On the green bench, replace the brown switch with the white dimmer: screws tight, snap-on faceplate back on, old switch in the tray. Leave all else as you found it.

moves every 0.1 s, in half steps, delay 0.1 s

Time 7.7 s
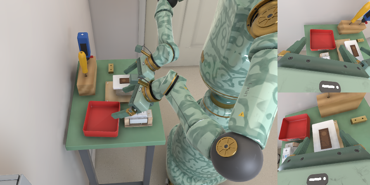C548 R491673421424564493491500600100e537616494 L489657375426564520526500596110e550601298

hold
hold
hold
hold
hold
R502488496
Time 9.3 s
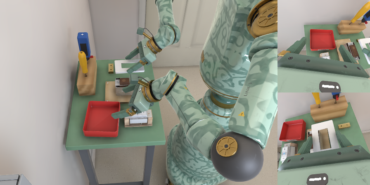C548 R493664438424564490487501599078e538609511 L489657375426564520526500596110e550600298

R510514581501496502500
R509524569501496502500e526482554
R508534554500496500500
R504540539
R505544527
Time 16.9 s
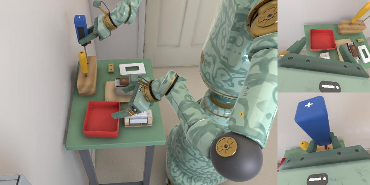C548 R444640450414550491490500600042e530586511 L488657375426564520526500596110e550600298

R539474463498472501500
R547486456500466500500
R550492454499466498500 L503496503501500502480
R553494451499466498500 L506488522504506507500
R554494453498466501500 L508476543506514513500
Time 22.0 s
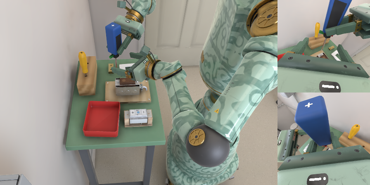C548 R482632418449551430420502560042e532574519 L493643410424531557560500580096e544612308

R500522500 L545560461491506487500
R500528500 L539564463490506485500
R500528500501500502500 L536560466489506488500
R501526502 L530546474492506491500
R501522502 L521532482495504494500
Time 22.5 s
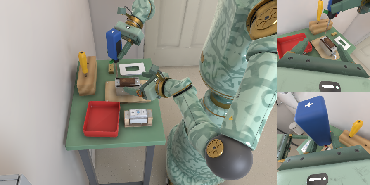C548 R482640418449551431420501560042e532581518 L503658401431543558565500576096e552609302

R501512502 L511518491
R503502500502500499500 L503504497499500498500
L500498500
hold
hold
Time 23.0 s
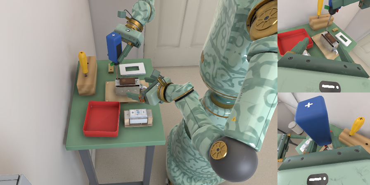C548 R482641418449552431420501560042e532582518 L504661399432545558565500576096e552609301

hold
R501504507
R499508511
R499510508
R501510504
R503510500
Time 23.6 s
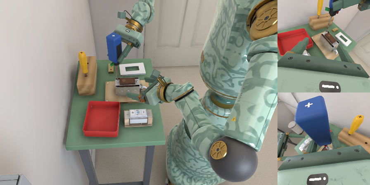C548 R481644420449552431420501560042e533584519 L504661399432545558565500576096e552609301

R502510499
R500510500
R501510502
R503512500
R500516500
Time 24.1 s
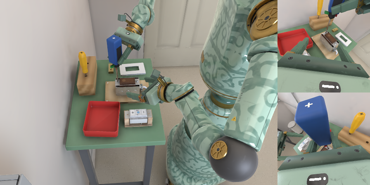C548 R481646420449551431420501560042e533586519 L505660399432545558565500576096e552609301

R500518500
hold
hold
hold
hold
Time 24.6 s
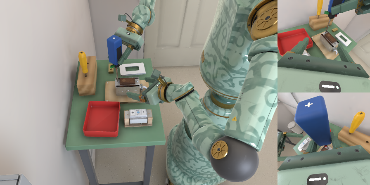C548 R481646420449551431420501560042e533586519 L505661399432545558565500576096e552609301

hold
hold
hold
hold
hold
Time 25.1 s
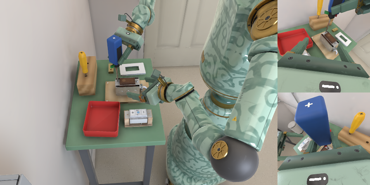C548 R482646420449551431420501560042e533586519 L505660399432545558565500576096e552609301

hold
hold
R500516500
hold
hold
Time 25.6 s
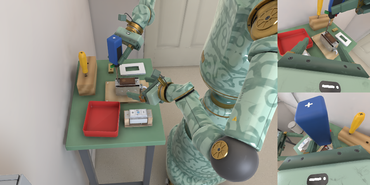C548 R482645420449551431420501560042e533586519 L505660399432545558565500576096e552609301

hold
hold
hold
R502516499
hold
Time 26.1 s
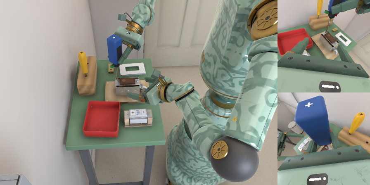C548 R482645420449551431420501560042e533586519 L505660399432545558565500576096e552609301

hold
L500500500
hold
R500518500
hold
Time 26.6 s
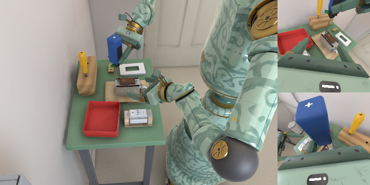C548 R482645420449551431420500560042e533586519 L505660399432545558565500576096e552609301

R500518500
hold
hold
hold
hold
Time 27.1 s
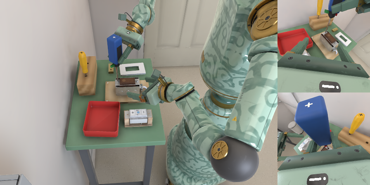C548 R482645420449551431420501560042e533586519 L505660399432545558565500576096e552609301

hold
hold
R500504500
R499490498
R499480498
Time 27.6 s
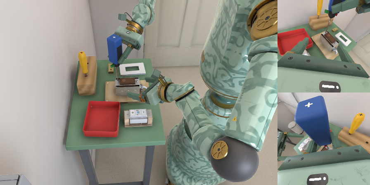C548 R482645420449551431420501560042e533585519 L505661399432545558565500576096e552609301

R502474499
R503476500
R506478500
R521484503
R542488506
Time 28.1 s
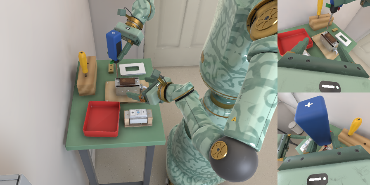C548 R482639420449552431420501560042e533579520 L504661399432545558565500576096e552609301

R563494506
R575500507
R569504506
R555510505
R535516504
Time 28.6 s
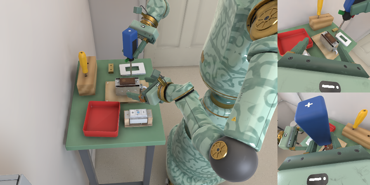C548 R497639421449552431420501560042e537583525 L505661399432545558565500576096e552609301

R517522501
R507514499
hold
hold
hold
hold
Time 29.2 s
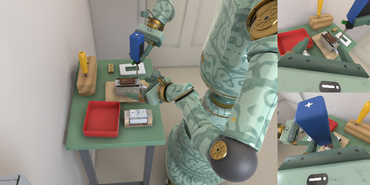C548 R502643422449552431420501560042e538587527 L505661399432545558565500576096e552609301

R502504499
R500510497
R500512497
R500512500
R501512502
R501510502
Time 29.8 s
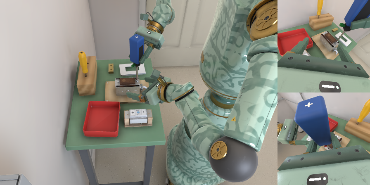C548 R502646421449551431420501560042e539590526 L505661399432545558565500576096e552609301

R501516502 L500500500
R500520500
hold
hold
R500518500502500499500
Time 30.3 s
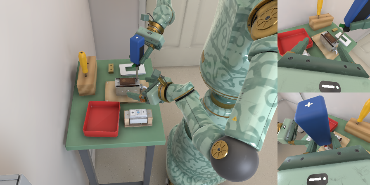C548 R502646421449551431420501560042e539591526 L505661399432545558565500576096e552609301

hold
hold
hold
hold
hold
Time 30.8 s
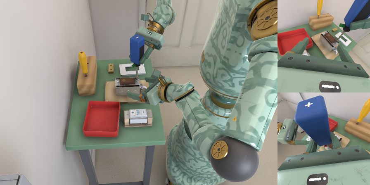C548 R502646421449550431420501560042e539591526 L505661399432545558565500576096e552609301

hold
hold
R499520498
hold
R499520498
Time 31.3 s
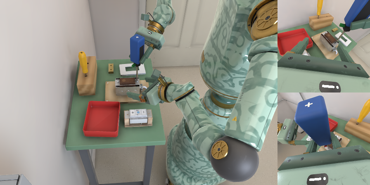C548 R502645421449550431420501560042e539591526 L505660399432545558565500576096e552609301

hold
R500520500
hold
R499520498
R499520498
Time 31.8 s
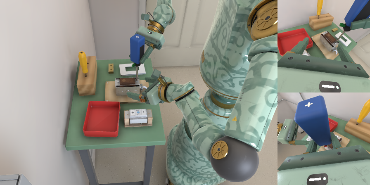C548 R503645421448550430420500560042e539591527 L505660399432545558565500576096e552609301

hold
hold
R500520500
hold
R499520498
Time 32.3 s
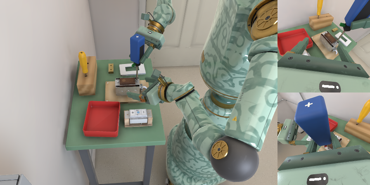C548 R503645421448550430420500560042e539591527 L505660399432545558565500576096e552609301

R499520498
hold
hold
hold
hold
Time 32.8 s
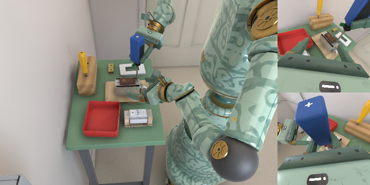C548 R503645421448550430420500560042e539590526 L505660399432545558565500576096e552609301

hold
hold
hold
hold
hold
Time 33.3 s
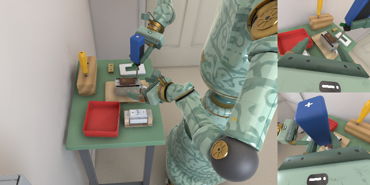C548 R502645421448550431420500560042e539590526 L505660399432545558565500576096e552609301

hold
hold
hold
hold
R499504498
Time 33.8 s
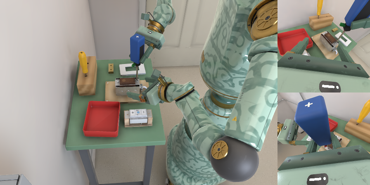C548 R502645421448550431420500560042e539590526 L505660399432545558565500576096e552609301

R499490498
R500482497
R503478500
R503478500
R500476503
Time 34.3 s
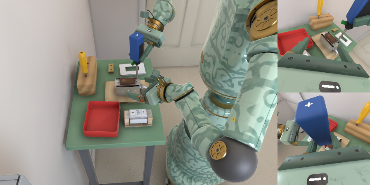C548 R502642421449551431420501560042e538587526 L504660399432545558565500576096e552609301

R494470511
R484466524498502501500
R470474550498506501500
R457486575500508500500
R449492587500510500500
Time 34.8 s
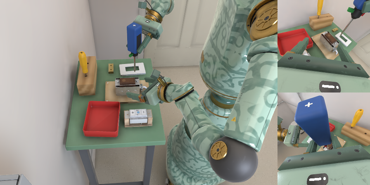C548 R499635427447551432421501562042e540580531 L505661399432545558565500576096e552609301

R447494588501510502500 L500500503500498500460
R449494584501510502500 L498500507499492496500
R452494579500510500500 L495500515499486493500
R461494565500508500500 L491502523498478491500
R474496546500506500500 L490504528496472490500
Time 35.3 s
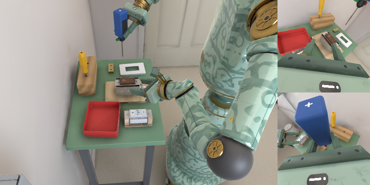C548 R485634450442551437427501568042e549573541 L504660401430547554561499579056e551611304

R486496523 L490502528495470488500
L491502529495470488500e479548564
L491502529495470488500
L489502530495470488500
L491502529495470488500
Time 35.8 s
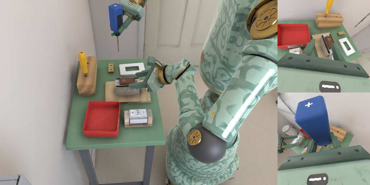C548 R481633456440552439429501570042e551571542 L500661410424558530534497594056e545627324

R503498500 L492502531497470487500
L492502528496470490500
L492502528496470490500
L492500528496470490500
L494500527496474490500
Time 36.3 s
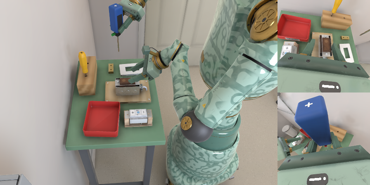C548 R481633456440552439429501570042e551571542 L498662417425566508509498600056e547637342

L496500520498480491500
L498500513498486494500
L500500506499492498500
hold
L502498499500500500500
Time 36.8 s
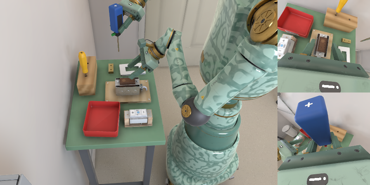C548 R481633456440552439429501570042e551572542 L497663422430571494492500600056e550642357

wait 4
R502498499
hold
R502498499
hold
R502498499
hold
L494506500
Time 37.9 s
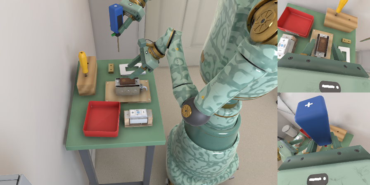C548 R481634456440552439429501570042e551572542 L497662422430571494492500600056e550642357

L480518499
L472528498
L469532498500502500500
L475530498
L482526497
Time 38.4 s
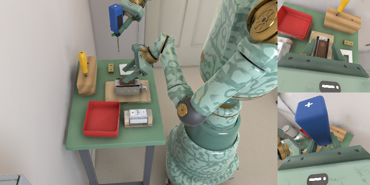C548 R481634456440552439429501570042e551572542 L490670421429571494493500600056e546640355

L490524498
L494522500
L497516500
L500508500
hold
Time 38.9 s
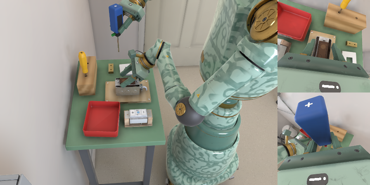C548 R481634456440552439429501570042e551572542 L488675421429571495493500600056e545639355

L500498500
L500498500500500500468
hold
hold
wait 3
L501486502
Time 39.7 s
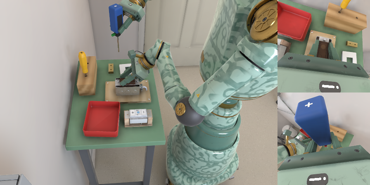C548 R481634456440552439429501570042e551572542 L488675421430571494493500600032e545639355

L501474502
L503460500
L503444500
L504454499
L499448498
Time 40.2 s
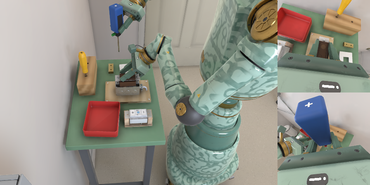C548 R481633456440552439429501570042e551572542 L488666421429571495493500600032e545639356

L496450490500496500500
L492460478500490503500
L483476462497480505500
L472492447495470507500
L469500440497466508500
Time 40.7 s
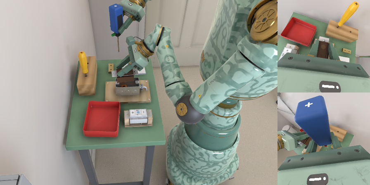C548 R481634456440552439429501570042e551572542 L484657414429568484479501598032e546640357

L469502437497466508500
L470502436495468507500e497500497
L472502437497468505500
L470502438498466507500
L472502440497466508500
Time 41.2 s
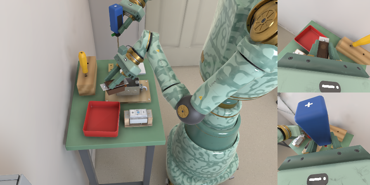C548 R481634456440552439429501570042e551572542 L475658396434563460449502586032e546640357

L473502439495468507500
L473502439495468507500
L474508443497468508500
L479516452498470507500
L485526465498480504500
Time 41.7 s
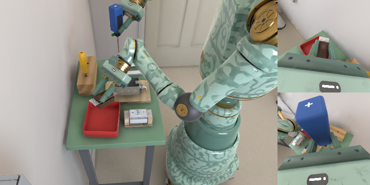C548 R481634456440552439429501570042e551572542 L468660382444557441428500569032e545639359

L491534481498490501500
L496538490
L499534496
L502520499
hold
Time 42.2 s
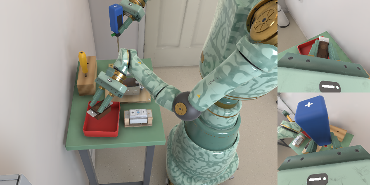C548 R481634456440552439429501570042e551572542 L466669378447556436423500564032e543639359

hold
hold
L503520500500500503500
L504540502498500504500e497498497
L504538505
L503528503
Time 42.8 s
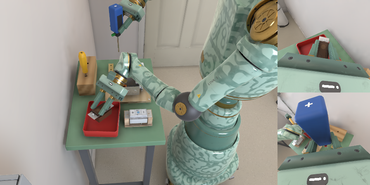C548 R481634456440552439429501570042e551572542 L467674378446555436423499564032e543639359

L501522502
L502520499500502500524
hold
L501502502
L501500502
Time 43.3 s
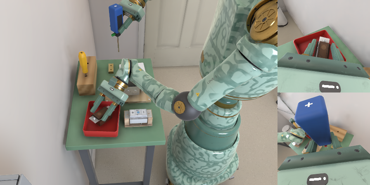C548 R481634456440552439429501570042e551572542 L467680378446554436424500564056e543638359

hold
hold
L504472502
L508446503
L517440504500504500500
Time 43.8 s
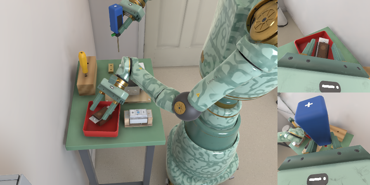C548 R481634456440552439429501570042e551572542 L468675379446555436424499565056e544639359

L527446503500510497500
L541464504502520496500
L554482504502530493500
L562494504503534492500
L566500506505536490500e535500427
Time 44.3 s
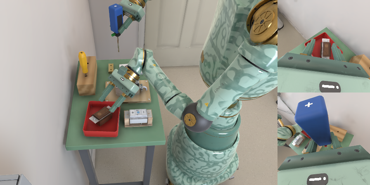C548 R481634456440552439429501570042e551572542 L477666380438558448436501577056e550642351

L568504508503536492500e532494427
L569504506503536492500e529488430
L569504506505534490500e527484431
L569502506504534489500e523478432
L569502506502536490500
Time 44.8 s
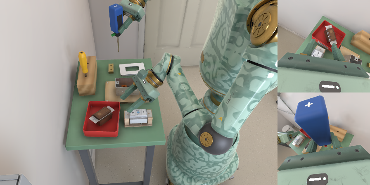C548 R481634456440552439429501570042e551572542 L497667382429566475468501595056e560638328

L566502506503532492500
L554504504503526492500
L538502504503518495500
L518502503500510497500
hold
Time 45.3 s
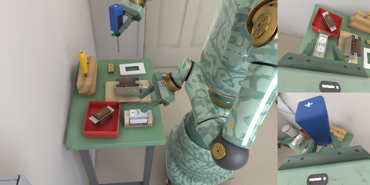C548 R481634456440552439429501570042e551572542 L509667383430571492488500599056e563633318

L502500499500500500500
hold
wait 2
L486512499500502500500
L472524495500504500500
L466530495500506500500
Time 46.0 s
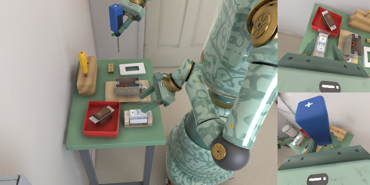C548 R481633456440552439429501570042e551572542 L508668383430571492489500599056e562632317

L469532495
L476528497500504500500
L486524499
L492522499
L494520500
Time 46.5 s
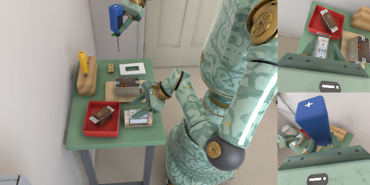C548 R481634456440552439429501570042e551572542 L501677382429571495493501600056e559630316

L497512500
L500504500
hold
L502500499500500500468
hold
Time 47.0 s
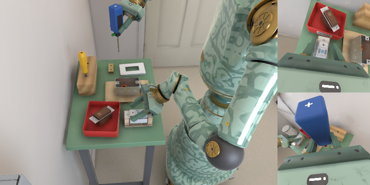C548 R481634456440552439429501570042e551572542 L500680382429571495493501600056e558630316

hold
hold
hold
hold
L503478500
L503456500
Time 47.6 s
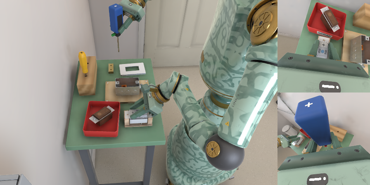C548 R481634456440552439429501570042e551572542 L500679382430571495493501600032e558630316

L498436501
L500426506
L497430518
L491442535
L483462554
